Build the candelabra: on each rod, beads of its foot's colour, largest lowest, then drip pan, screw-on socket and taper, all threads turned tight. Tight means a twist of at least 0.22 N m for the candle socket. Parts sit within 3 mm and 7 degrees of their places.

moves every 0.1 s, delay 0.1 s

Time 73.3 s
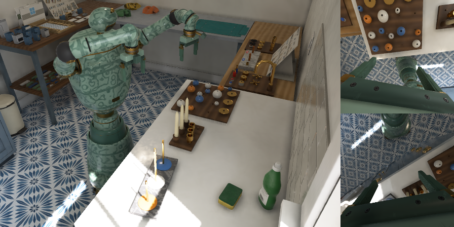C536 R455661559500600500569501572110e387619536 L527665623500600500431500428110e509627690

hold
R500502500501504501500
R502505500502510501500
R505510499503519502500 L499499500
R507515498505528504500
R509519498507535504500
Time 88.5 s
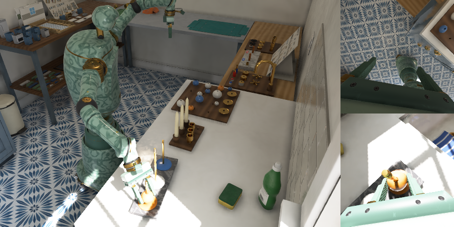C536 R480720420538581455424500435063e410667498 L499665715500600500501500400110e440627751

hold
hold
hold
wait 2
R496492505
R492482511
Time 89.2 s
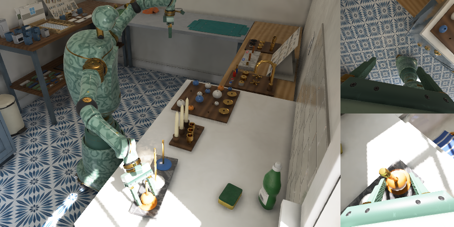C536 R479719420538581455424500435063e408667497 L500665714500600500501500400110e440628751

R487472516
R484465520e466500499
R483461523e468503500
R485459526501499500500
R489459529501498500500
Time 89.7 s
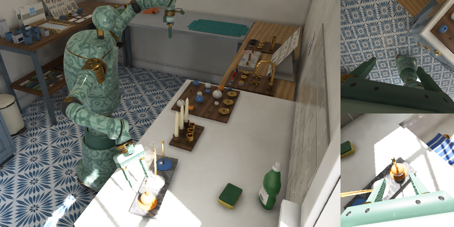C536 R471700432539581455425500434063e391666498 L499665715500600500501500400110e440627750

R494461532
R505466535500498500500
R517474537500497500500
R529486536501497501500
R538497532501497501500
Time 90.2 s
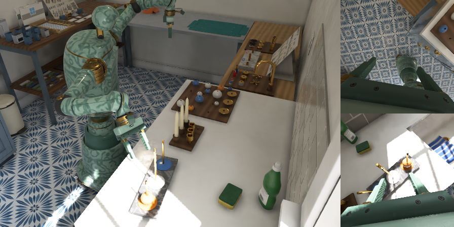C536 R476684450540581457427500431063e389664498 L499665715500600500501500400110e440627751

R543506528501497500500
R545511525
R544514522500498500500
R544515522500497500500
R544515521
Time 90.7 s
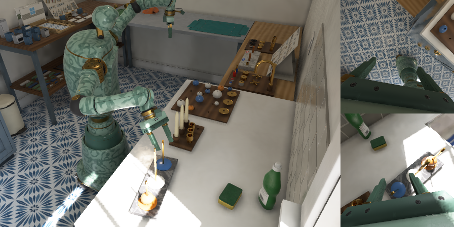C536 R500690464542581459430500428063e408664497 L499665715500600500501500400110e440627751

R544514521500498499500
R540513520
R535511518500498500500e530500508
R526508513e523498507
R517504508500499499500
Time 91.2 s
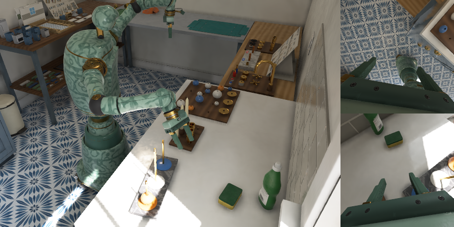C536 R521697474543581460432500426063e425664501 L500665715500600500501500400110e440627751

R508502504
R502500501
hold
hold
B500500501
B500500508
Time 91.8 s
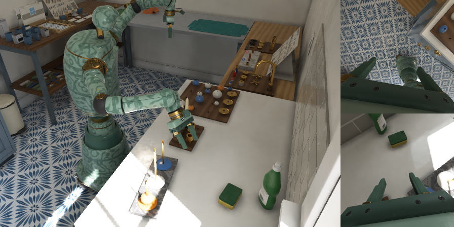C536 R523697475544581461433500426063e427665502 L499665715500600500501500400110e440628751

B500500520
B501500535
B501500548
B501500558
B501500565
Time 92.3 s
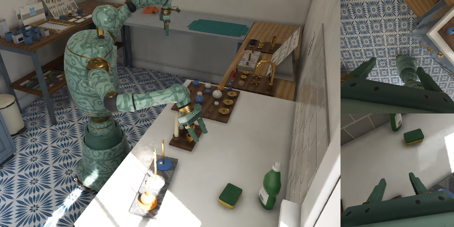C536 R542697494548581466442500418063e447665510 L489665729500600500513500401110e423628758

B501499570
B501499572
B501500571
B501500565
B501500558
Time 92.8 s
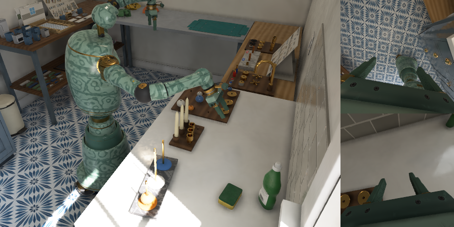C536 R574697541555581480466500406063e478665532 L461665754500600500539500408110e390628765

B501500548
B501500535
B500500521
hold
hold
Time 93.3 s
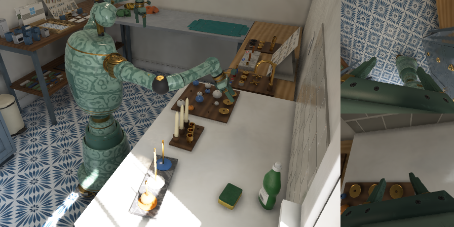C536 R586697569557581488479500402063e489665544 L444665764500600500551500414110e375628765

hold
hold
hold
hold
hold
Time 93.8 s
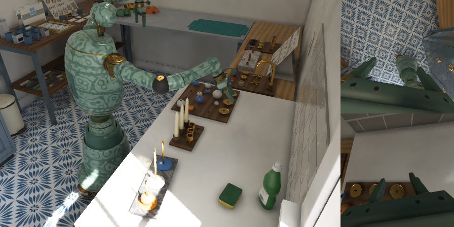C536 R586697569558581488479500402063e489665544 L445665764500600500551500414110e375628765

R497501509500500500493
R495502520
R492503531
R490504540
R489504546
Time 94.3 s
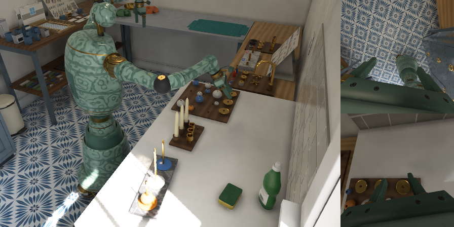C536 R582699581558581488479500402056e491665547 L445665764500600500551500414110e375628765

R488505548
R488505549
R488505550
R488505550500501500500
R488505549e514497529
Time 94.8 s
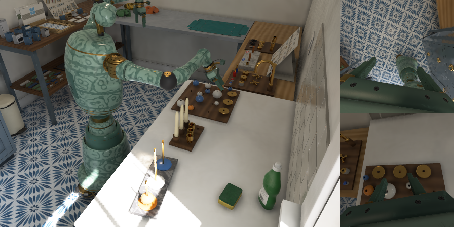C536 R576702608558581487478500402056e499666559 L445665764500600500551500414110e375628765

R487505550e512491529
R487505549e511485531
R488505545e510486532
R490503539e507486529
R493502528e504487522
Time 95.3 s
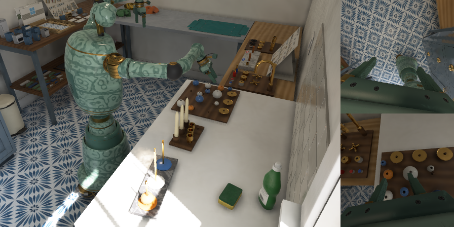C536 R570704634558581486478500403056e505659576 L445665764500600500551500414110e375628765

R496501517
R497501508
hold
R500499500
hold
R500500500
